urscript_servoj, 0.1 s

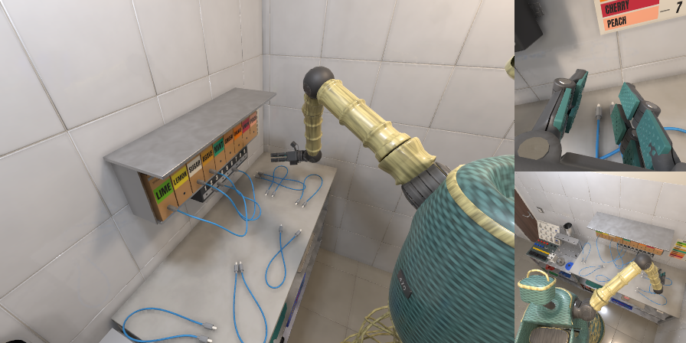R joints 127 43 -49 103 -44 74 -127, 535 -909 162, 90 -32 -30, -43 -78 -46, 42. Torso joints 781. Base. Camera 501 319 919, 10 -81 -57, -99 -10 -2
servoj([2.2238, 0.7473, -0.8527, 1.7991, -0.7705, 1.2986, -2.2216])
rq_move(159)
set_torso([0.781])
set_base([0.000, 0.000, 0.0000])

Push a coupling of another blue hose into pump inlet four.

servoj([2.1143, 0.6968, -0.8333, 1.7683, -0.6941, 1.2754, -2.4263])
set_base([0.000, 0.000, 0.0002])
